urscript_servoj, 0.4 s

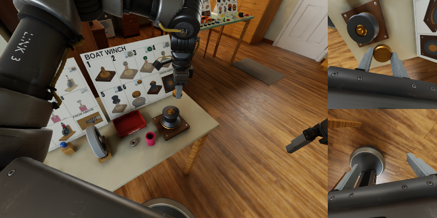R joints 127 52 -107 134 -84 25 170, 392 -324 939, 0 0 -100, 0 -100 0, 110. L joints 122 9 -118 91 -67 31 99, 544 98 927, 0 0 -100, 95 31 0, 41. Torso joints 593. Base. Head 18 48. Camera 125 24 1287, 64 21 -74, 31 -95 0
servoj([2.2239, 0.9014, -1.8698, 2.3322, -1.4611, 0.4399, 2.9656]) # right
rq_move(0) # right
servoj([2.1267, 0.1524, -2.0607, 1.5939, -1.1657, 0.5407, 1.7339]) # left
rq_move(160) # left
set_torso([0.593])
set_base([0.000, 0.000, 0.0000])
set_head([0.3136, 0.8377])

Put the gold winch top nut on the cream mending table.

servoj([2.1127, 0.0537, -2.1814, 1.3675, -1.1171, 0.6422, 1.2904]) # left
rq_move(182) # left
set_base([0.000, 0.000, -0.0005])
set_head([0.3123, 0.8382])
